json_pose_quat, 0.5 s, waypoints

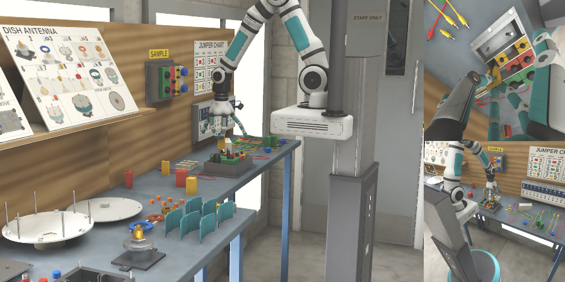R 468 -1 142, 0 0 -100, -7 100 0, 9, tips 0 -13 147, 98 -32 140, 7 10 147, -7 10 147, -98 -31 140. Base. Camera -515 1938 540, 46 -87 -19, -88 -47 0
{"arm": {"position": [0.468, -0.001, 0.142], "rotation": [0.001, -0.037, 0.999, -0.001], "gripper": 0.009, "thumb": [0.000, -0.013, 0.147], "index": [0.098, -0.032, 0.140], "middle": [0.007, 0.010, 0.147], "ring": [-0.007, 0.010, 0.147], "little": [-0.098, -0.031, 0.140]}, "base": [0.000, 0.000, 0.000]}

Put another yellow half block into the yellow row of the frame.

{"arm": {"position": [0.468, 0.000, 0.130], "rotation": [0.000, -0.037, 0.999, 0.002], "gripper": 0.000, "thumb": [0.000, -0.008, 0.144], "middle": [0.005, 0.007, 0.145], "ring": [-0.005, 0.007, 0.145]}}
